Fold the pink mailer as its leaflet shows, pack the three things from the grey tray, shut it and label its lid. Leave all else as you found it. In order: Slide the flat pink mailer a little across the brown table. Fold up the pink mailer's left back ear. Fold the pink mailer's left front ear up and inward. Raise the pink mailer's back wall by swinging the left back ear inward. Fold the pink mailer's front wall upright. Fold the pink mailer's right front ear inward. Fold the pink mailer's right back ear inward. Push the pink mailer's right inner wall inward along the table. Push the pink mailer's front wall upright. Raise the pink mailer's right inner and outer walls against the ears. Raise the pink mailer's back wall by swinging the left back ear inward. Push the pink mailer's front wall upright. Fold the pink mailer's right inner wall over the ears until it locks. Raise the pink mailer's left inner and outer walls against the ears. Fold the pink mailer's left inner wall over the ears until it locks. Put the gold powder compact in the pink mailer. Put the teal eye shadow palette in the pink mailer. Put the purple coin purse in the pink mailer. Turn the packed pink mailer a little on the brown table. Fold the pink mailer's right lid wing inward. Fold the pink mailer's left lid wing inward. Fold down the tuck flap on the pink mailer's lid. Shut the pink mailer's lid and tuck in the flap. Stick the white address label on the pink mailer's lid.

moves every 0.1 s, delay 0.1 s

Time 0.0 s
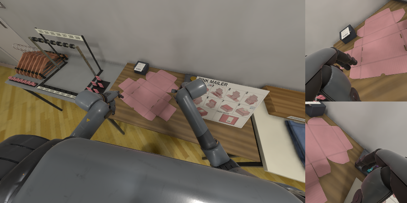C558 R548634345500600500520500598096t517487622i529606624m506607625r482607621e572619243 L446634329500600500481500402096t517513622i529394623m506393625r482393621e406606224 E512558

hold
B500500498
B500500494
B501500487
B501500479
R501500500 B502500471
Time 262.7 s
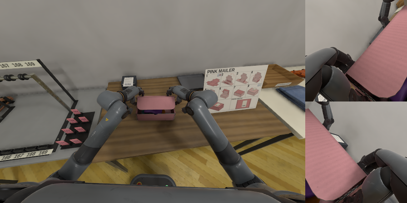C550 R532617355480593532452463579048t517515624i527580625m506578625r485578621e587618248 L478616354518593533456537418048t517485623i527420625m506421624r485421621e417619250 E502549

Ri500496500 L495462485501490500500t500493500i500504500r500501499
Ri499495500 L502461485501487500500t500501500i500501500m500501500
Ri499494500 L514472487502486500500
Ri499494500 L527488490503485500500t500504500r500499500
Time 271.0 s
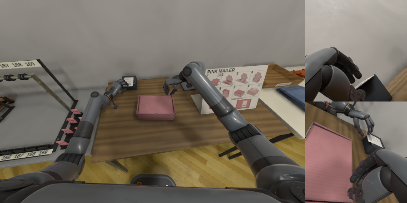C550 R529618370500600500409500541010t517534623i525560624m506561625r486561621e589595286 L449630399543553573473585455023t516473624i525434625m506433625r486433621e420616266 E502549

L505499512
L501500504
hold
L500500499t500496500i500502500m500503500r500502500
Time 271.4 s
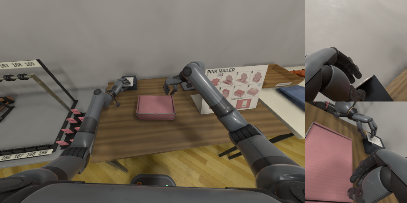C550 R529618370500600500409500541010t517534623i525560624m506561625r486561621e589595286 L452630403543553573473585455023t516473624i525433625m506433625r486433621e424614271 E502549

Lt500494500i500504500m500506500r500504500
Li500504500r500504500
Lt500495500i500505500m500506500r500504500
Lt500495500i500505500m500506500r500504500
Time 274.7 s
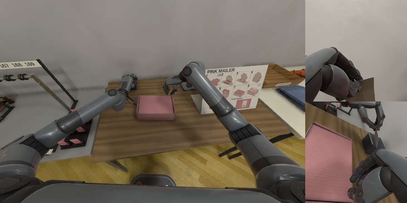C550 R529618370500600500409500541010t517534623i525560624m506561625r486561621e588595286 L475607389529549582498586449000t516456622i524446624m506446625r487454619e395592273 E502549

L539501465499501494500
L535502462500504495500
L532502460500506495500
L530502459500508495500t506474486i498519490
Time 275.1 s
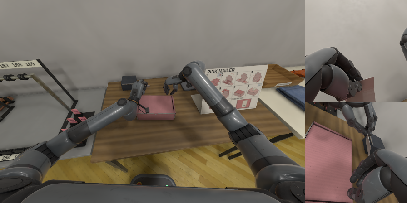C550 R529618370500600500409500541010t517534623i525560624m506561625r486561621e589595286 L491607373535547581504586449000t516456622i524446624m506446625r487454619e401601270 E502549

L530502458500509495500
L529503458500509495500
L526509463499508495500
L521515471499507496500
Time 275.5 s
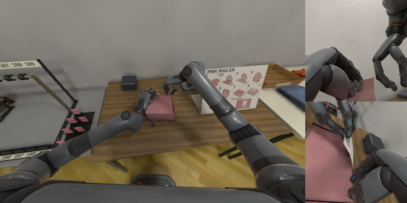C550 R529618370500600500409500541010t517534623i525560624m506561625r486561621e589595286 L504608355548544576504585448000t516456622i524446624m506446625r487454619e402606263 E502549

L513521483500505498500
L506525494e509511486
L501524497
L500521495
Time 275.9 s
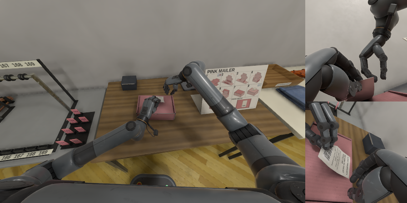C550 R529618370500600500409500541010t517534623i525560624m506561625r486561621e589595286 L509618349553543573503585447000t516456622i524446624m506446625r487454619e405611257 E502549

L500513495
L500505498
hold
hold
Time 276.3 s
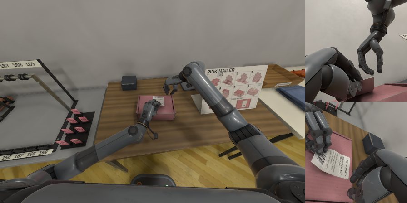C550 R529618370500600500409500541010t517534623i525560624m506561625r486561621e588595286 L509622348553543573503585447000t516456622i524446624m506446625r487453619e407613254 E502549

R488503494497494497500 L503501498500497500500t506475487m500513493r500502499
R476505488495489495500 L505501495500494500500
R469506485494486494500 L504501496
R470507485493487494500 L502501498499498500500
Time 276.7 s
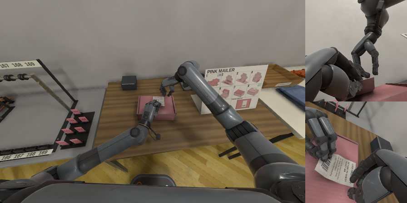C550 R522619366505600495405506531010t517534623i525560624m506561625r486561621e586594288 L510622347549543576506585448000t516456622i524446624m506446625r487453619e409614253 E502549

R475511487494489495500
R483515491496492497500
R492517494
R498516497 Lt504481492i499514494m500510495
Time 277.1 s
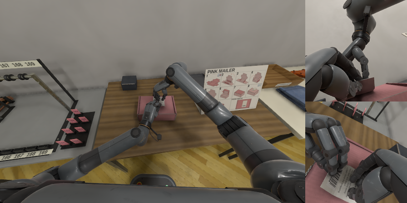C550 R513624361512599489402514516010t517534623i525560624m506561625r486561621e579592293 L510622347549543576506585448000t516456622i524446624m506446625r487453619e410615252 E502549

R500511499500500500500 Lt501493498i500505498m500504499r500501500
Lt499500500i500499500m500499500r500499500
Ri500504502 Lt500501500m500498500r500499500
R502506501i500505502 Lt500501500i500498500m500497500r500498500
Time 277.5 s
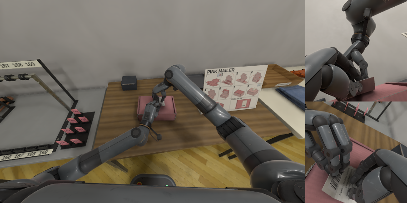C549 R513627361512599489402513516007t517534623i524557623m506559624r486561621e578594293 L511623347548544576506585447000t516458623i524444624m506445625r487452620e410615253 E502549

Ri501506503 Lt500502500i500498500m500497500r500498500
Ri501507502 Lt500506500i501494500m500493500r500495500
Ri501507502 Lt500509499m500493499r499489500
Lt501509499m500495499r499488501
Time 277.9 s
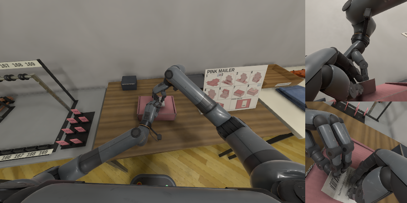C549 R513627361512599490402513515008t517534623i524558624m506559624r486561621e578594293 L511623347548544576506585447006t516463623i525441624m506440625r487448620e410615253 E502549

Ri501507502m500502502 Lt501508500
Rm500503502 Li500499500
Ri501508502
Lt502501500
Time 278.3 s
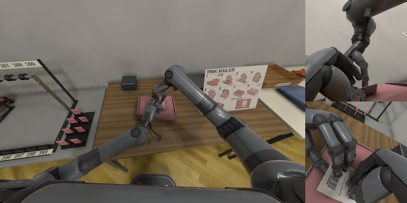C549 R513627361512599490402513515009t517534623i525559625m506559624r486561621e578594293 L510622347548544576506585447019t516473623i525438624m506437624r486438621e410615253 E502549

Lt502499500
Rm500503502
Ri501508501m500504502 Lt502498501
Lt502497501
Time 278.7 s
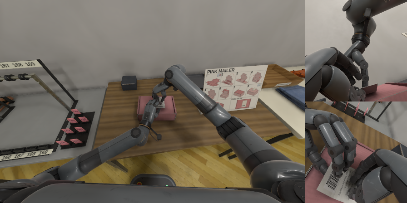C549 R513627361512599490402513515009t517534623i525559625m506559624r486561621e578594293 L510622347548544576506585447019t517473623i525438624m506437624r486438621e410615253 E502549

hold
Lt501498500
L501499500t501498500
L501494493
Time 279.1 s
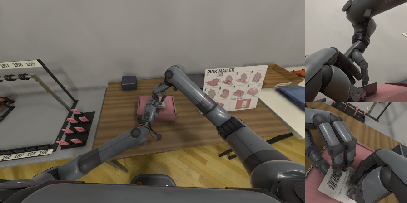C549 R513627361512599490402513516010t517534623i525562624m506559624r486561621e578594293 L510622347548544576506585447016t517470624i525438624m506437624r486438621e410615253 E502549

Ri500505502m500505503 L500487484500501500500
L495480477501503499500
Ri500503501 L486478477500506499500t503495499
Rm500506503 L471480485500510499500t504492498
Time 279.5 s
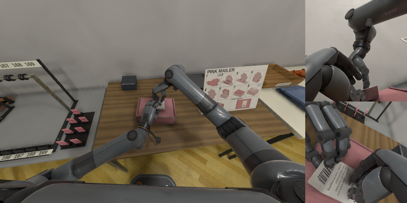C550 R512626361511599490402513515010t517534623i525561625m506560625r486561621e578593293 L509617340550543575505585448021t515475625i525438624m506437624r486438621e407613250 E502549

Ri500504502 L458486497500514500500t503492498
Rm500503501 L449492509500515500500t501492498
R503507501m500498499 L447496516500514499500t499495498i500497500m500498500r500497500
R503498500i500503501m500496498 L449499517500512500500t498503498i501491500m500492500r499491500
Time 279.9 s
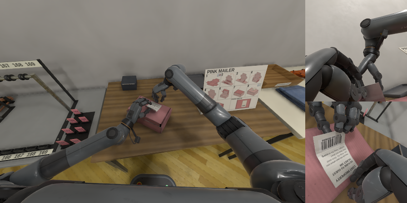C549 R512626361511599489402513516013t517534623i525562626m506565627r486561621e578593293 L493612339564543563495585448016t520470624i525437624m506437624r486438621e390599246 E502549

R503490498i500502500m500496498 L456501515500511501500t497513499i501486500m500487500r499486500
R502489488i500499499 L475501508500507500500t498518499i501487500m500487500
R501494476i500497498 L492500502t498517499r499492500
R501498469i500496499 Lt499513499
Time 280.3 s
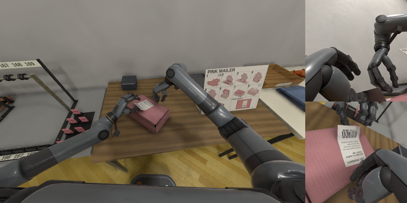C550 R513623357512599489402514516012t517534623i525563626m506561625r486561621e580593292 L478613343572544554487585448042t517482622i526424624m506424624r485424621e382589242 E502549

R502500471 Lt500508500
R501511482 Lt501504501
R500520494 Lt501501501
R500516500 Lt501500501
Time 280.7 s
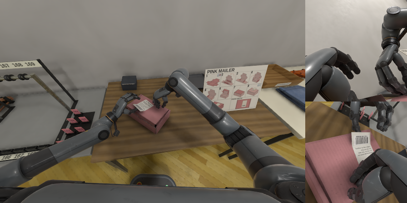C549 R513626348512599490402514516010t517534623i525559625m506560625r486561621e585598286 L478613344572543555488585449053t516491622i526422624m506422624r485422621e382588243 E502549

Lt501498501
Ri500503501 Lt501496501
R503505501t500496501i501507501m500507502r500504500 Lt501496501
R502496501499501499500t500490501i501515501m500513502r499506500 Lt500496501
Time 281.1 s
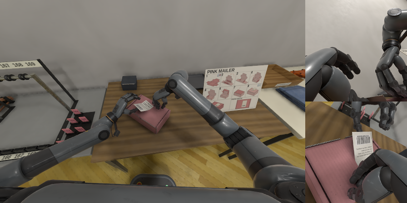C549 R513627348512599490402513516008t517534623i524558624m506558623r486560621e585599285 L478613344572543555488585449051t517489623i526422624m506422624r485422621e382589243 E502549

R504486503t500485500i502522499m500520501r499513500 Lt500496500
R515478512502503502500i502516499m500519500r499514500 Lt500497500
R528477522504505505500i501506500m500508500r499510500 Lt499497500
R535477526506505506500i500499501m500501500
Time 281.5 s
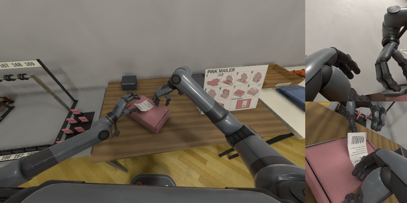C550 R518621351510599491403511519042t517520623i526578624m506579624r485574621e586597285 L478613344572543555488585449047t518485624i526422624m506422624r485422621e382589243 E502549

R535478527506505505500m500497500
R532481525505505504500i500498500m500497500
R526484521504505504500
R515490512m500499500
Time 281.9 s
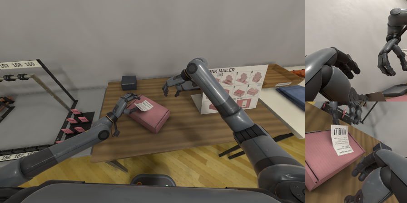C550 R531612362502600498404502527041t517518623i526576625m506576625r485576621e591594285 L478613344572543555488585449046t517484624i526422624m506422624r485422621e382589243 E502549

R505496504501501501500
hold
Lt499500499
Lt499501499
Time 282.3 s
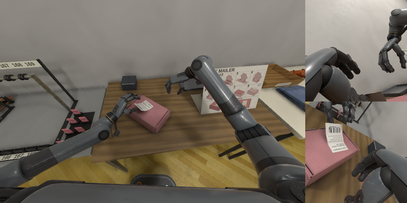C550 R534610364500600500404500529041t517518623i526576625m506576625r485576621e593593285 L478613344572543555488585449046t517484624i526422624m506422624r485422621e382589243 E502549

hold
hold
hold
hold
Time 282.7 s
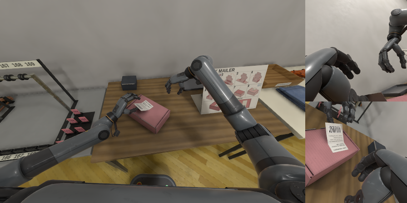C550 R534610364500600500404500529041t517518623i526576625m506576625r485576621e593593285 L478613344572543555488585449047t517485623i526422624m506422624r485422621e382589243 E502549

R494502491499504499500i500499500r500497500
R489505482498507499500t500506500i500496500m500498500r501494500
R485506475497510499500t500501500i500498500r500498500
R484506473497511498500t500504500i500495500m500495500r500495500
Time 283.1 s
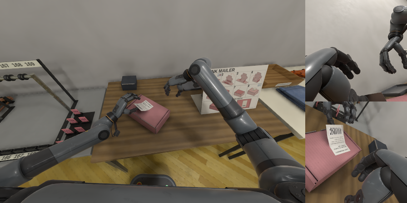C550 R531612359501600498407502536037t517520623i526574625m506575625r485573621e593595283 L478613344572543555488585449047t517485623i526422624m506422624r485422621e382589243 E502549

R483507472496512498500t500503500i500495500m500495500r500496500
R482508472496512498500m500495500r500495500e497514486 L500500500500501500500i500502500m500502500r500502500
R482507472496512498500t500503500i500495500m500495500r500495500e496514487 L501501501499506501500t500496500i500501500m500501500r500505500
R482507473496512498500t500505500i500495500m500495500r500495500 L501503501499511501500t501489499i500505500m500502500
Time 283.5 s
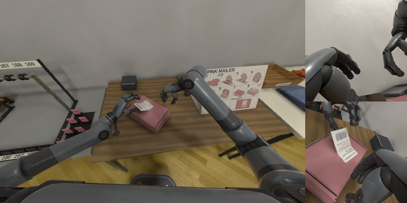C550 R523615347503600492415507551029t517523623i525568625m506569625r486568621e594600277 L478613344573543553487585449046t516485623i526422624m506422624r485423621e382588243 E502549

R483507473496511499500t500503500i500495500m500495500r500495500 L500504502498514501500t502479497i499510499m500505499
R483508473497511499500t500506500i499495500m500495500r500495500 L500504502498515501500t502478495i499512498m500506499
R485510476497511498500t500503500i500496500m500495500 L501503502498515501500t502477493i499513497m500507498
R487513479497509498500t500503500 L501503501498515501500t501489496i500506498m500503499
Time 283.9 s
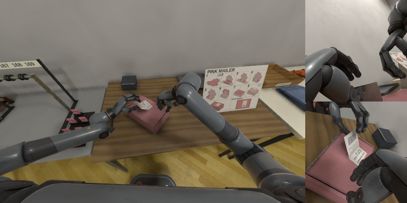C550 R516618335504599487425511565018t517528623i525563625m506563625r486562621e592605271 L479614344581546537475583451019t518466620i525433623m506428623r485427621e379579254 E502549

R492517487498505499500t500503500 L501503501498514501500t501488497i499509498m500508499r500503500
R496519494499502500500t500504500i500499500 L501503501498514501500t500498500i500504500m500506500r501508500
R500520499t500504499i500497499m500498499 L502504501498515501500t499503502i500501501r501509500
R501519500t500509498i499494498m500497499 L502504501498514500500t500502502i500502501m500504501r501509500
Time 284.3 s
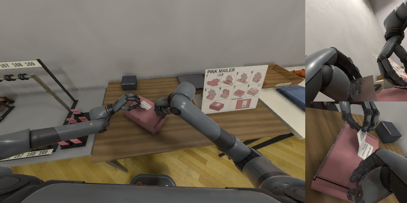C550 R513625330504599484430514570012t517532623i525561625m506561625r486561621e591608268 L480616344586548518464582455001t518455618i525440622m506435623r485431621e380573265 E502549

R501512500t499500500i500499500m500499500 L502502501498509500500t500499501i500503500m500503500
R501508499t500503500i500499500m500501501 Lt499516505i500494502m500498501r500499500
Rt500496501i500504501m500504502 Lt499519505m500497501
Rt500498501 L501500500t499521505
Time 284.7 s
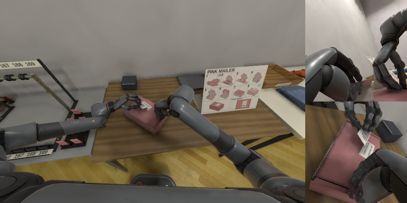C549 R513628331504599486430513570005t517535623i524556624m506557623r486559620e592609266 L480617344587548507459581458008t517462621i525439623m506436623r486437621e383572271 E502549

Ri500506502m500505503 Lt501514503m500499501
R500500501500500500500m500505503r500503502 L501500501
Ri501506502m500506504 L501500501
Ri500505501m500506503 L501500500t503500500
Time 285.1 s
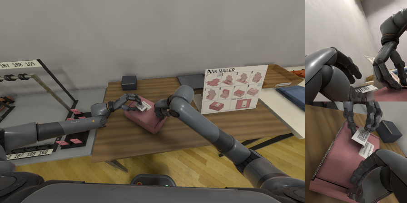C550 R513627331504599486430512570009t517533624i525560625m506559624r486561621e591609266 L480617344587548507459581458029t515480625i525434624m506434624r486435621e383572271 E502549

R501502500 Lt503497499
Rm500506503 Lt503495499
Rr500500499 Lt502495499
R502504499i500501500 Lt502495500
